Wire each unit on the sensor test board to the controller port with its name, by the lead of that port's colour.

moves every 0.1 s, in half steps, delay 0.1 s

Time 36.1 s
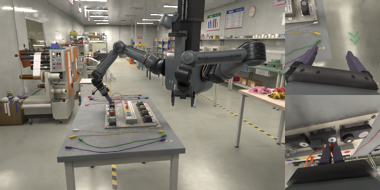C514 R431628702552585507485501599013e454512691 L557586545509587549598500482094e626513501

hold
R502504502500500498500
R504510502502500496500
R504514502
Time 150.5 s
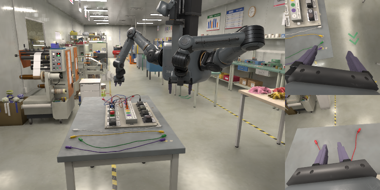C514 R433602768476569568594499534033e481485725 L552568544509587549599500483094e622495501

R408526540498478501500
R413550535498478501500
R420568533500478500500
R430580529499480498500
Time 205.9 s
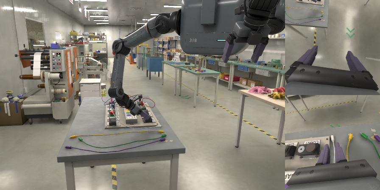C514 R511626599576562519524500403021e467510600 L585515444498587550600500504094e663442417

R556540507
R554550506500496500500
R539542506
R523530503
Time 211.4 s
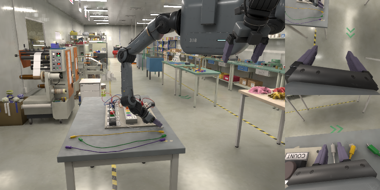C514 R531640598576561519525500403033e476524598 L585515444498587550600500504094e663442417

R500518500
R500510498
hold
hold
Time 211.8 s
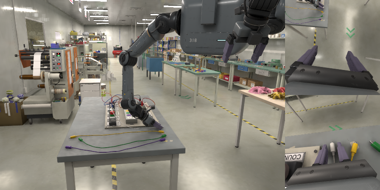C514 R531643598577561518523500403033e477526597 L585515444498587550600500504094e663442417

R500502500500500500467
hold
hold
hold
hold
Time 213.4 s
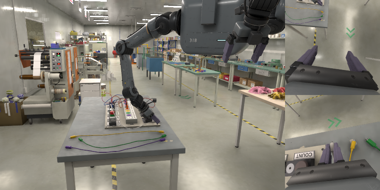C514 R526630600562577515516506402014e467500606 L585515444498587550600500504094e663442417

R454420517501512534500
R452422520501512534500
R453430522503510534500
R451440522504510536500
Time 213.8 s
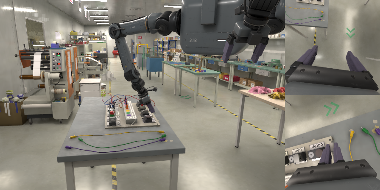C514 R515612604540591512506511401014e459476600 L585515444498587550600500504094e663442417

R450454520502510536500
R451468522501510534500
R451482522501510534500
R449492522502510536500
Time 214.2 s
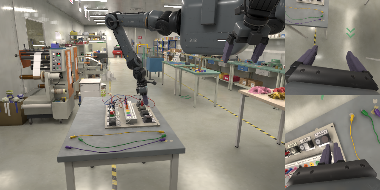C514 R504603609516598512495513401014e457467596 L585515444498587550600500504094e663442417

R451496522504510536500
R451500522504510536500
R451500522502510536500
R451500522501510534500
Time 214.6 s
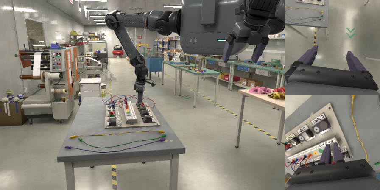C514 R493602614490598514483512402014e458470598 L585515444498587550600500504094e663442417

R453498522503510534500
R454500519504510536500
R460506518504510536500
R466512515502510536500
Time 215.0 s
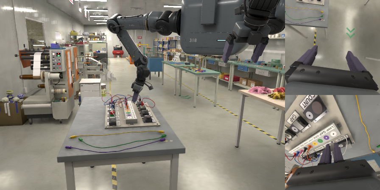C514 R483602619465592518473508404014e460477603 L585515444498587550600500504094e663442417

R473528510501508534500
R483546509503508530500
R492562503503506522500
R496572499502502512500
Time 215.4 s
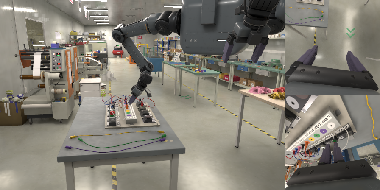C514 R478609621446581522465503406014e469494611 L586515444498587550600500504094e663442417

R498568498
R500558500
R500542498
R502524498
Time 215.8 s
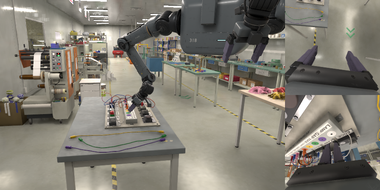C514 R477623621443579523464502407014e474504613 L586515444498587550600500504094e663442417

R500510500
hold
hold
hold
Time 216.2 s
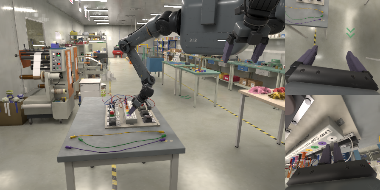C514 R477625621444579523464502407014e475504613 L586515444498587550600500504094e663442417

hold
hold
R500498500
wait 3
R500506500500500502500
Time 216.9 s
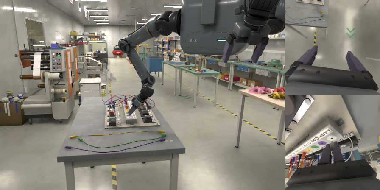C514 R477625621444579523464502407014e475504613 L586515444498587550600500504094e663442417

R502514498501500504500
R502514498501500504500
R502512498e503514495
R500512500
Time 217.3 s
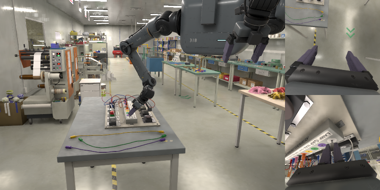C514 R477628621442578523464501407014e477508613 L586515444498587550600500504094e663442417

R502512498
R502510500498500498500
R500512500
R500514498
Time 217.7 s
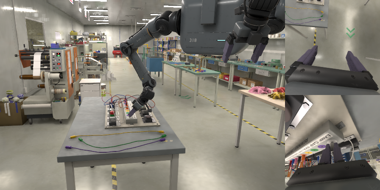C514 R477629621442578523464500407014e477509613 L585515444498587550600500504094e663442417

R499514496
R499518494500500502500
R501520494503500504500
R501520494502500498500
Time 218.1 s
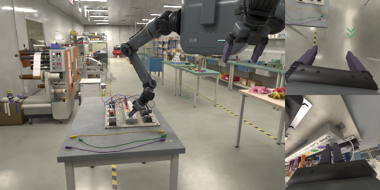C514 R477630621439576525464501407013e479511613 L585516445498587550600500504094e663442417

R499518494500500488500
R499522494494500485500
R501524494488498488500
R501526492493498493500
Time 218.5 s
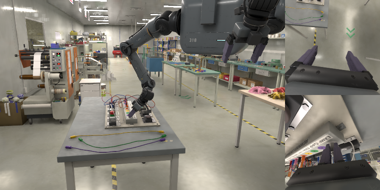C514 R477631621443579523464501407014e477508613 L585516445498587550600500504094e663442417

R503522493498500498500
R501510496500500500500
R502498500499500496500
R500494500
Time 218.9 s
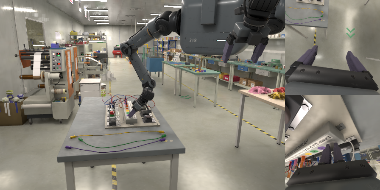C514 R477631621443579523464501407013e477509613 L585516444498587550600500504094e663443417

hold
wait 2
R500498500500500500511
R500500500
hold
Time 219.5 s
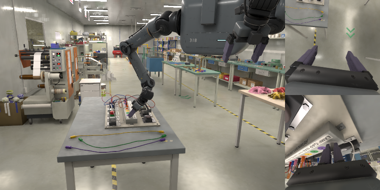C514 R477631621444580523464501407013e477508613 L586515444498587550600500504094e663442417

hold
hold
R500502500
hold
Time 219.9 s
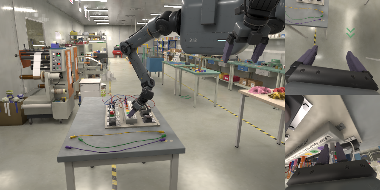C514 R477631621444579523464501407024e477508613 L586515444498587550600500504094e663442417

hold
R500500500
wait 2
R504490499500500500508
R508474497
R514454496
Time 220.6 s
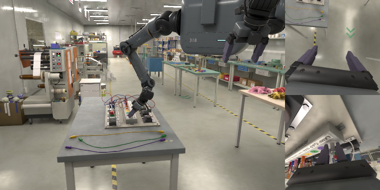C514 R478629621444579523464501407024e476506613 L586515444498587550600500504094e663442417

R519434493
R521420491497500496500
R522414488496500490500
R524422486493498481500
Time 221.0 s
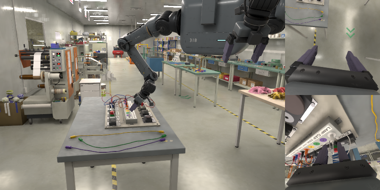C514 R482614619446581522464501407032e471496612 L586515444498587550600500504094e663442417

R529438479489498471500
R534462474489498465500
R540482471488498463500
R544494469486500462500
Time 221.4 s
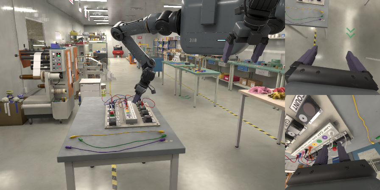C514 R489602614465592515466502406032e461479604 L585515444498587550600500504094e663442417

R547500464486500462500
R549502464488498461500
R549504464488498461500
R549504464488500461500
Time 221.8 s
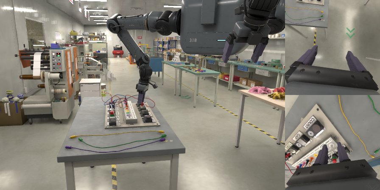C514 R499602606492600505467502406032e458471599 L586515444498587550600500504094e663442417

R549508462488500461500
R547518464488498461500
R547530464488498461500
R547540464488500463500
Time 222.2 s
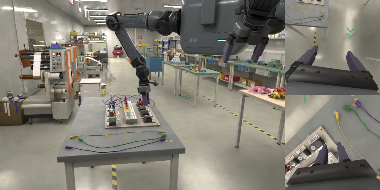C514 R510605598520598496469503405032e458472599 L585515444498587550600500504094e663442417

R547550462488500463500
R547560462486498464500
R547566462486498464500
R545568465488498463500
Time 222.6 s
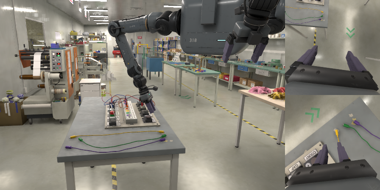C514 R520617590547587487470502405032e463487605 L585515444498587550600500504094e663442417

R541568467488498463500
R536562472488498463500
R531552477488498463500
R522540484489498465500
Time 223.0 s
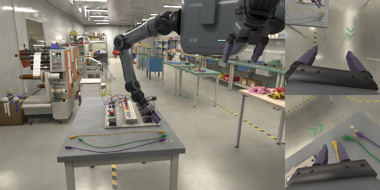C514 R529631583569569480472501404032e471509606 L586515444498587550600500504094e663442417

R517530489491500471500
R507520493495500481500
R502512498
R500506500500500498500
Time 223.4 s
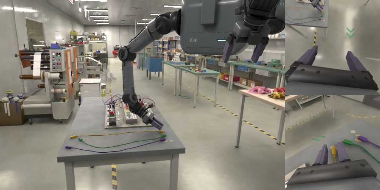C514 R532637581581554477472500404032e475521602 L586515444498587550600500504094e663442417

hold
hold
R498500500
hold
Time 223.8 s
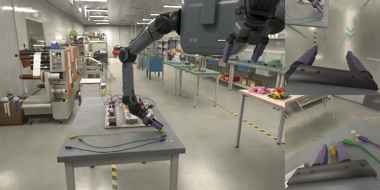C514 R532637581581553477472501404032e476521602 L585515444498587550600500504094e663442417

hold
R500516500498498500500
R498528502
R500526500
R500518500
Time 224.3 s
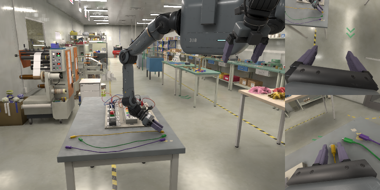C514 R532641581582553477473500404032e478525599 L586515444498587550600500504094e663442417

R500510500
hold
hold
R500502500500500502468
hold
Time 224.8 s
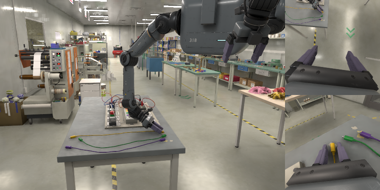C514 R532643581582553477473500404032e478526599 L585515444498587550600500504094e663442417

hold
hold
hold
hold
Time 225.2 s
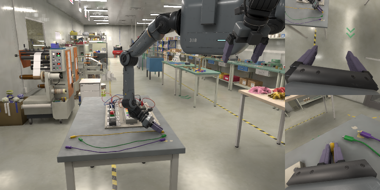C514 R532643582582553477473500404013e478526599 L585515444498587550600500504094e663442417

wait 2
R500498498
R500494500498498502500
R499484504493492505500
R498476510487486508500e477468506
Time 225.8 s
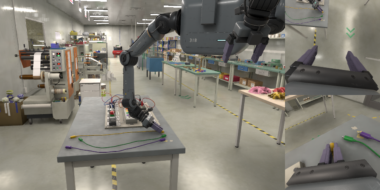C514 R532642582581554478474498403013e477524600 L586515444498587550600500504094e663442417

R494466515481480511500
R491458520480476513500
R490450526478476514500
R491442530478476514500
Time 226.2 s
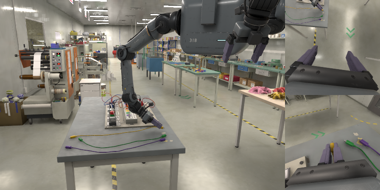C514 R530634585579559483491483402013e470512603 L585515444498587550600500504094e663442417

R489436532478474514500
R487434530476474514500
R489434532476474514500
R489436532478474514500
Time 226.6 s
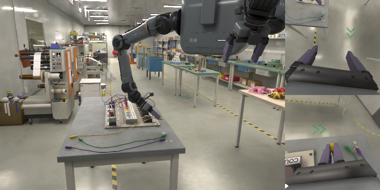C514 R528620592575565487513466407013e464495605 L585515444498587550600500504094e663442417

R487440532478476514500
R487444532478476514500
R487452532478474516500
R487462530478474516500
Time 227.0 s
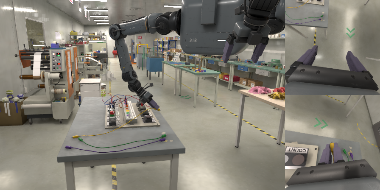C514 R525606599570571490535454419013e460479603 L585515444498587550600500504094e663442417

R489472530478474514500
R489480530476476514500
R487488530478476514500
R487494532478474516500
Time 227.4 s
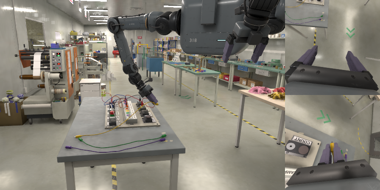C514 R522601606563577490555446436013e459473601 L586515444498587550600500504094e663442417

R489500530478474516500
R487502530478474516500
R487502530478474516500
R487502530476476516500
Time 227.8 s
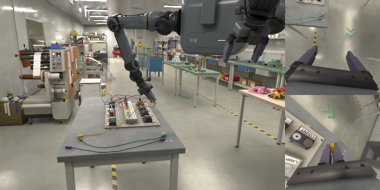C514 R519601613556582488572445459013e459472601 L586515444498587550600500504094e663442417

R487502530478476514500
R487500530478474516500
R486500528478474516500
R489502530478474516500
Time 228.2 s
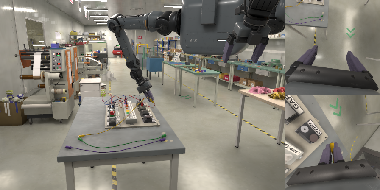C514 R516601620549586484584449484013e460473602 L585515444498587550600500504094e663442417

R488502528478474514500
R488500528478476514500
R486500528476476516500
R488500528476474516500
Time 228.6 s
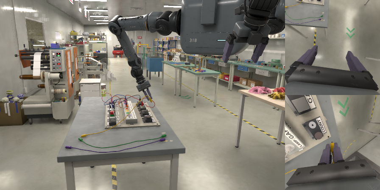C514 R513601626543587478590458509013e461477605 L585515444498587550600500504094e663442417

R488500528478474516500
R488502528478476516500
R488504528478476516500
R488508526478474516500
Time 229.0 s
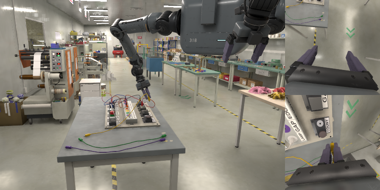C514 R510601632538588471590473534013e464483608 L585515444498587550600500504094e663442417

R491518522478474514500
R493532517478476514500
R496546513478476516500
R495558509480478515500
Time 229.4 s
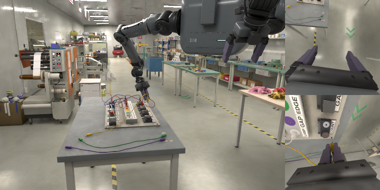C514 R508607637535586463583490554013e471493614 L585515444498587550600500504094e663442417

R496566503487486510500
R498568500493492505500
R500560500
R500548500
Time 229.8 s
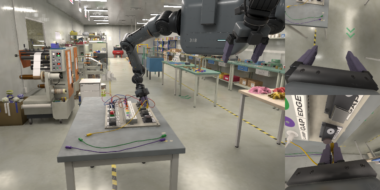C514 R508621638534584458578501563013e480506618 L585515444498587550600500504094e663442417

R498532500
R498518500
R500508502
hold
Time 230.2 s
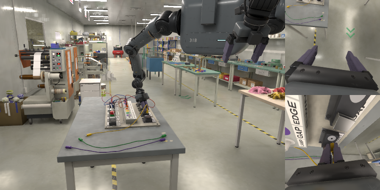C514 R508627638533584458578500563013e483509618 L586515444498587550600500504094e663442417

R500500500
hold
hold
R500506500500500498500
R500512500497500496500
